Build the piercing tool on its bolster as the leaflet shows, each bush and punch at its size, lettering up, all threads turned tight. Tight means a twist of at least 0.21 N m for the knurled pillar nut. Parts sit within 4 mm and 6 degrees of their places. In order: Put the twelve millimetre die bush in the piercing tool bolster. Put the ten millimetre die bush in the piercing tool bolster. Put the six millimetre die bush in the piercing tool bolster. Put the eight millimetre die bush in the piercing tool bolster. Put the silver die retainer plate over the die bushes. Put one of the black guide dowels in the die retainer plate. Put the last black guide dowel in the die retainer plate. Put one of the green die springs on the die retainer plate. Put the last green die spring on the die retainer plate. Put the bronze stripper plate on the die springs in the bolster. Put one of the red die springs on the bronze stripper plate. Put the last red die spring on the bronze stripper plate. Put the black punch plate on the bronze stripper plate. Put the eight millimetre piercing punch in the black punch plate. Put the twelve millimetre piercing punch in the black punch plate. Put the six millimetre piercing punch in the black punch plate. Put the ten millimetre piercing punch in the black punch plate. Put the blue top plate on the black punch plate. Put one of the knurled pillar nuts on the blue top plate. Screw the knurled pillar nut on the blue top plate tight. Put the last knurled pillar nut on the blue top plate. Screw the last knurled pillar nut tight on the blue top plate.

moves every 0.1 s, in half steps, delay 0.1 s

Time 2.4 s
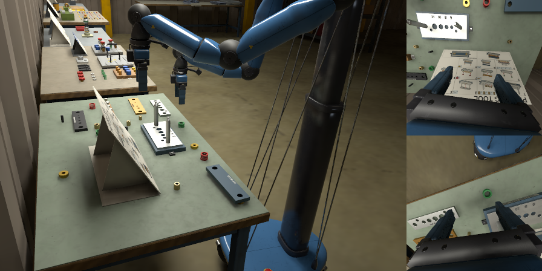C526 R479639635500600500525500403094e557594625 L450591537500600500525500403094e525557527

hold
R494500508500500503500
R482502522501500504460
R467506538501498504460
R454508553501498504460
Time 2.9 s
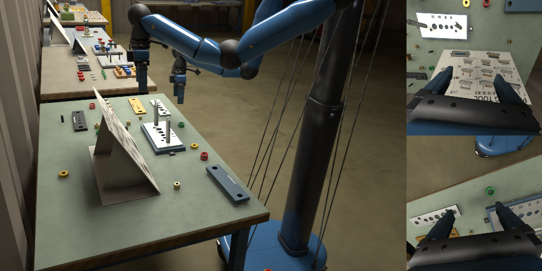C526 R476640638498600500525501403094e556594625 L450591536500600500525500403094e525557527

R452510557501498501500
R455508552500498497460
R463508540499498496500
R475510526500500497500
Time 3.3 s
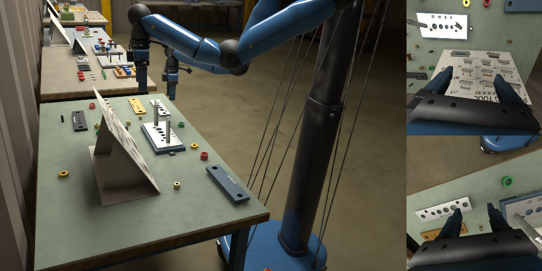C526 R466642650499600500527500404051e545591629 L450591537500600500525500403094e525557527

R488508514500500497500
R497502506
hold
hold
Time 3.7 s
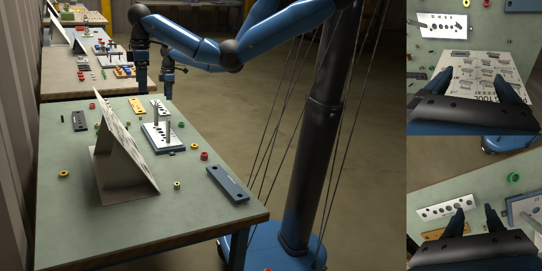C526 R463643653500600500527500404047e540589632 L450591537500600500525500403094e525557527

hold
B501499502
B505496507
B511492514
B516489521
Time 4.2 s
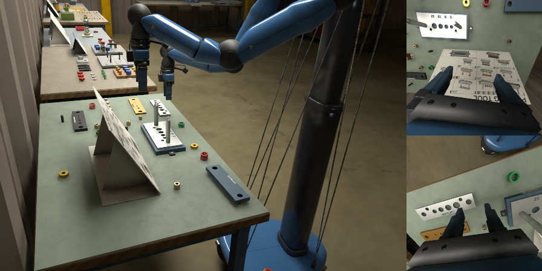C526 R462643652500600500528500404047e538589631 L450591536500600500526500403094e525557527

R494504500500500500500 B520486527
B524483532
B527480536
B529479540
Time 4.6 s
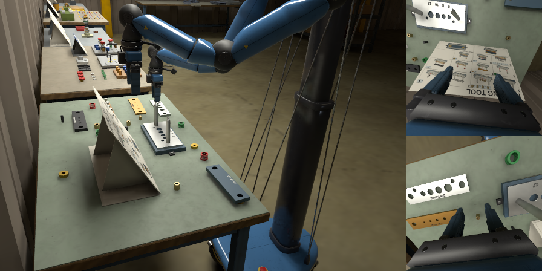C526 R446643644500600500535500406047e525589629 L443591527500600500533500406094e519557524

B531478542
B532478543
B532478543
B531478542
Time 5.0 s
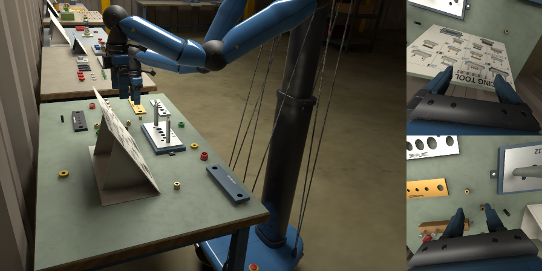C526 R423643629500600500547500412047e503589624 L435591513500600500545500411094e510557519

B529479540
L503498500 B526482536
B523484531
B519486526
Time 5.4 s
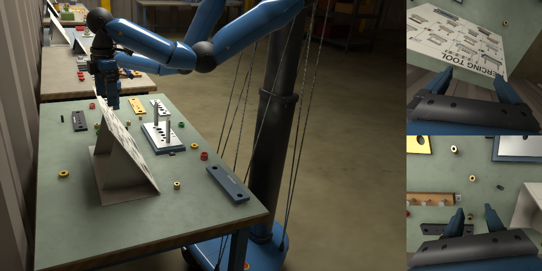C526 R402644611500600500557500418047e482589617 L428591497500600500556500417094e503557513

B514489520
B509494513
hold
hold
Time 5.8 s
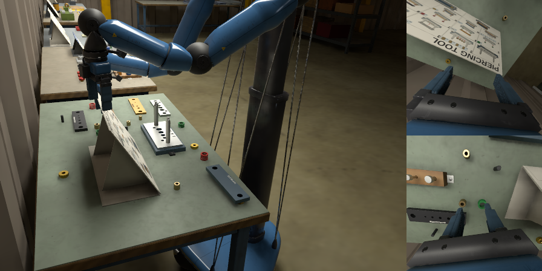C526 R393644601500600500563500422047e472589612 L426591489500600500561500421094e500557510

hold
hold
hold
hold
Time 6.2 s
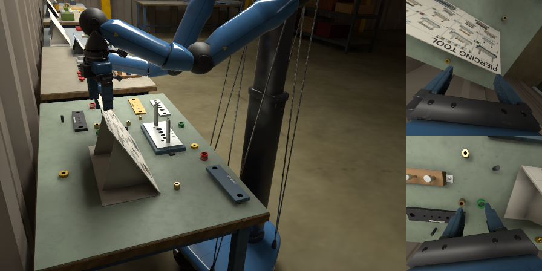C526 R394643601500600500563500422047e472589612 L427591489500600500561500421094e500557510

hold
hold
hold
hold
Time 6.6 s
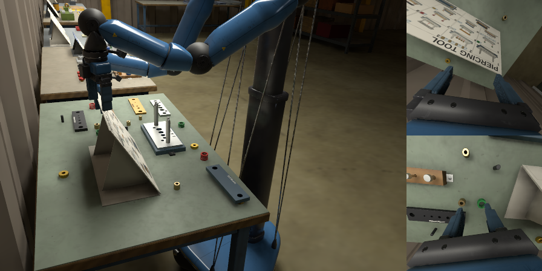C526 R393644601500600500563500422047e472589612 L427591489500600500561500421094e500557510

R495508507
R489520515500500503500
R482530522
R475536526
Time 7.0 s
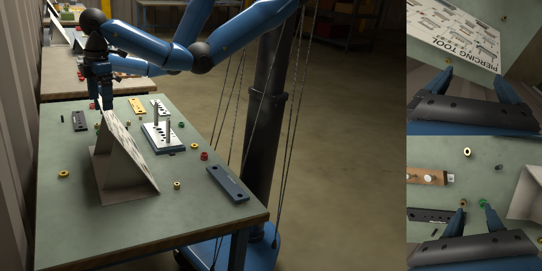C526 R392645602499600500562500422047e472589612 L427591489500600500561500421094e500557510

R474534524500498500500
R479530522
R484524515
R487516507501500499500
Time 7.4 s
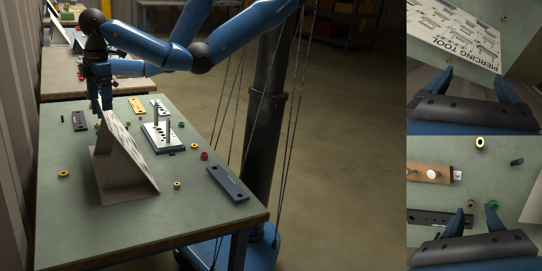C526 R387653608499600500563500423047e467587613 L427591489500600500561500421094e500557510

R494508503
hold
hold
hold
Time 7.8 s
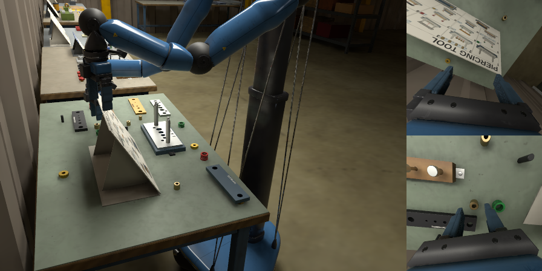C526 R385656609500600500563500423047e464586613 L427591489500600500561500421094e500557510

R499520499499500501491
R494540497
R496540498
R497530500
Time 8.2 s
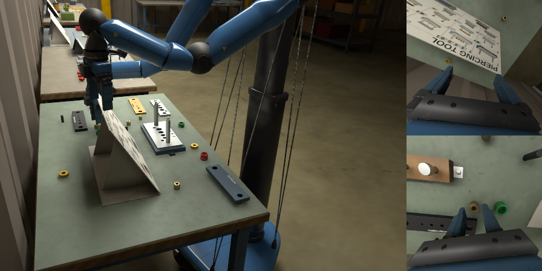C526 R384661608500600500563500423038e463585613 L427591489500600500561500421094e500557510

R499522501
R500514500
R503506500
hold
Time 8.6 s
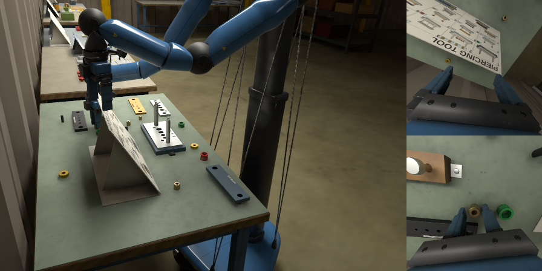C526 R384666608500600500563500423038e461584613 L427591489500600500561500421094e500557510

R500500500500500500462
R500500500
hold
hold
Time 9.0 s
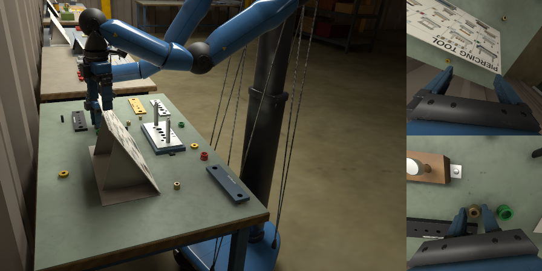C526 R384666608500600500563500423028e461584613 L427591489500600500561500421094e500557510

hold
hold
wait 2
R500496500
R506484500500496500500
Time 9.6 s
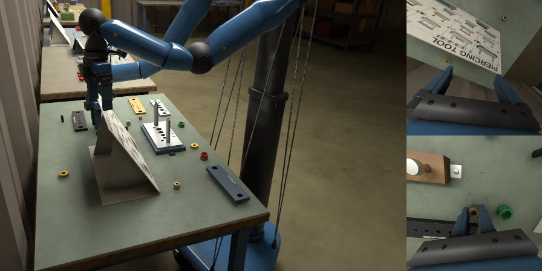C526 R384666608500600500563500423024e461584613 L427591489500600500561500421094e500557510

R516468499501490499500
R538456495500484497500
R558452490500476497500
R581456485500472497500
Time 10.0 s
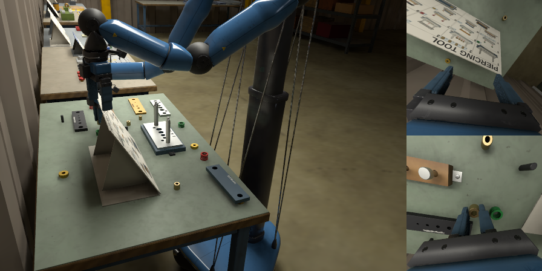C526 R390658608501600500570500429024e467587613 L427591489500600500561500421094e500557510

R594462481499470496500
R603472479499470496500
R603480479500470497500
R604486477500470497500
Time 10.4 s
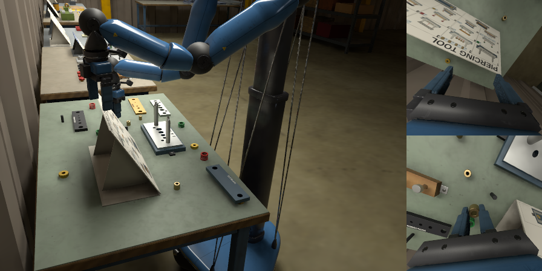C526 R411651603502600500585498447024e486593614 L427591489500600500561500421094e500557510

R604492477499470499500
R604498480499470499500
R604502483500468500500
R601510486499468501500
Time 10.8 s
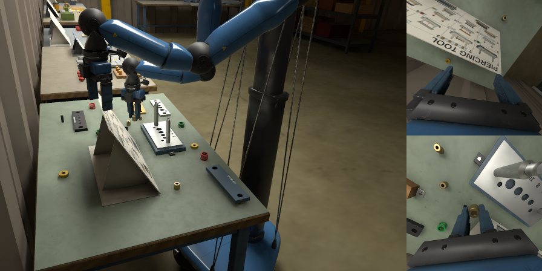C526 R433649599502600501595498468024e507596616 L427591489500600500561500421094e500557510

R595516491499468501500
R579522498499470501500
R562524503499474501500
R545522505499482501500
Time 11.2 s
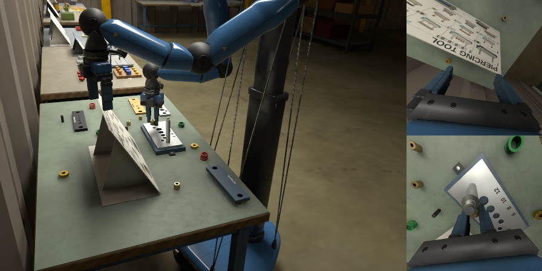C526 R453653597501600500600499491024e526593623 L427591489500600500561500421094e500557510

R529518505499488501500
R515510505
hold
R500498500500500500500
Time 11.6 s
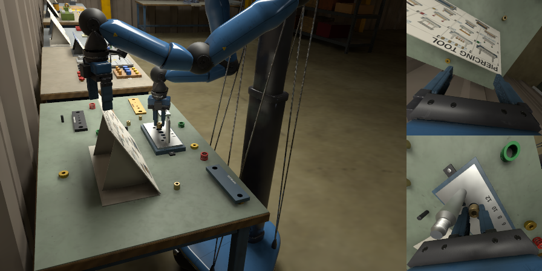C526 R458657599500600500600500499024e533591626 L427591489500600500561500421094e500557510

hold
R500500500
R499504499
R499508496
R499510496
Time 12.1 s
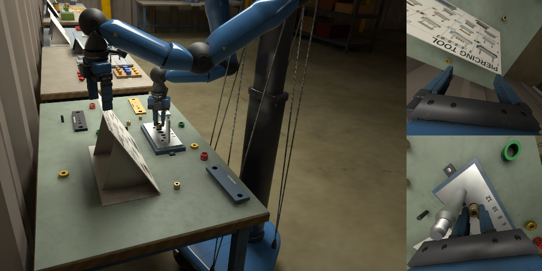C526 R458657598500600500600500499024e533591626 L427591489500600500561500421094e500557510

R499510499
R500510500
R500510500
R500512500
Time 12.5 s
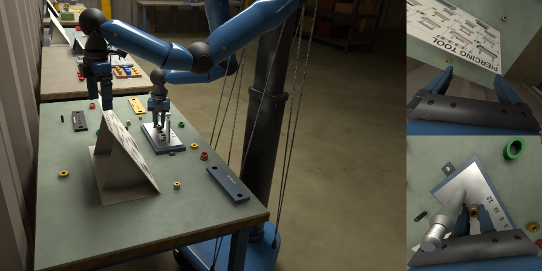C526 R458660598500600500600500499024e532591626 L427591489500600500561500421094e500557510

R500510500
hold
hold
R500504500500500500510
R500504500500500500509
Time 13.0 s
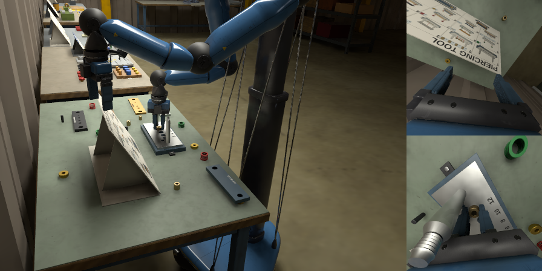C526 R458661598500600500600500499024e532591626 L427591489500600500561500421094e500557510

hold
hold
hold
hold
R500496500
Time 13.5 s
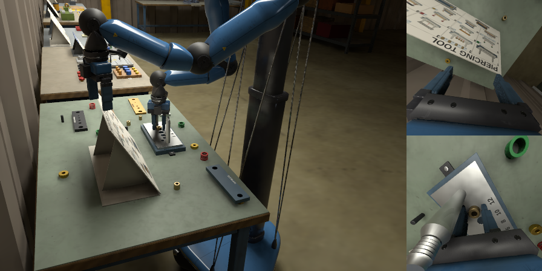C526 R458662598500600500600500499033e532591626 L427591489500600500561500421094e500557510

R501482499
R499468493501504499500
R491456476503516497500
R482452454503528494500
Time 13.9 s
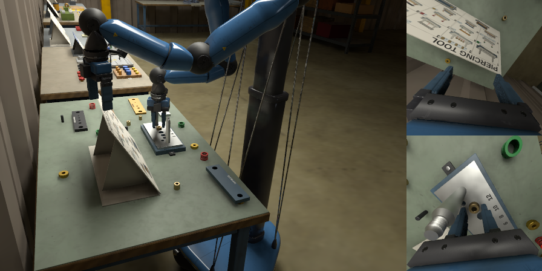C526 R457657597500600501600500496033e532591626 L427591489500600500561500421094e500557510

R480458431503534494500
R484468414504536496500
R493478403507536496500
R500484397506536497511
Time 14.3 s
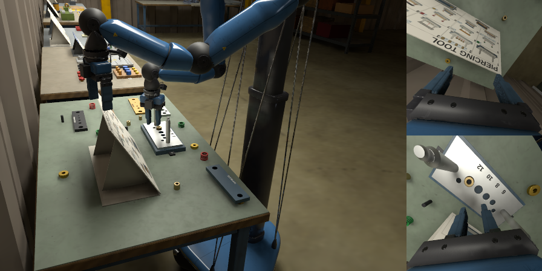C526 R454648580504600504595498470033e519594625 L427591489500600500561500421094e500557510

R509490394504536499500
R514496394506536500500
R519500393504534502500
R524504393503532503500
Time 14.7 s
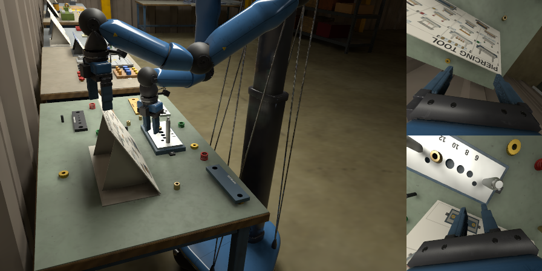C526 R456646557505600507584500445033e505596616 L427591489500600500561500421094e500557510

R530506396501534504500
R534508398501534504500
R541512400498532504500
R545512401498532504500
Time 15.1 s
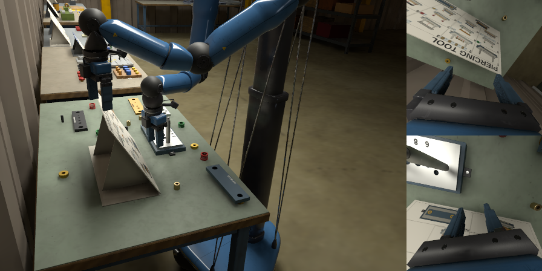C526 R463648534503600509567504426044e498594602 L427591489500600500561500421094e500557510

R548514404497534506500
R551516404496534504500
R553516410494534503500
R553516416493534504500
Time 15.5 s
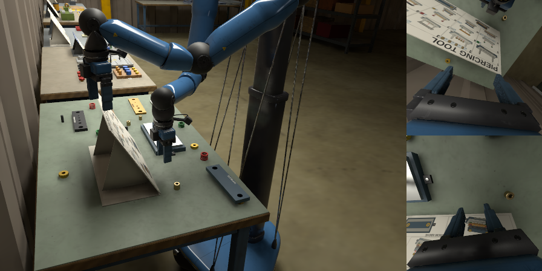C526 R474651513502600506546505411044e496590587 L427591489500600500561500421094e500557510

R548516428493532504500
R542516442493528501500
R530514456493526501500
R520512471494522500500
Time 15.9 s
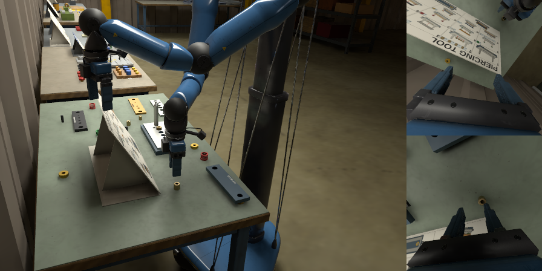C526 R484655498500600502524502403044e498586576 L427591489500600500561500421094e500557510

R509506486497512500500
R503502494
hold
hold
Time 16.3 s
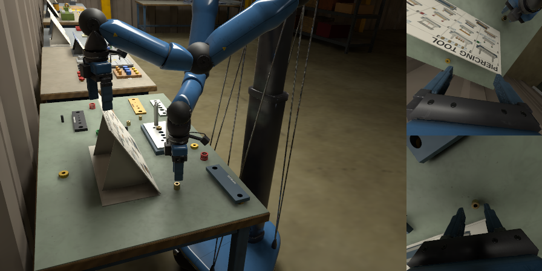C526 R486656495500600500516500401044e498584573 L427591489500600500561500421094e500557510

R499518499499500501491
R496536496
R497538497
R499532499
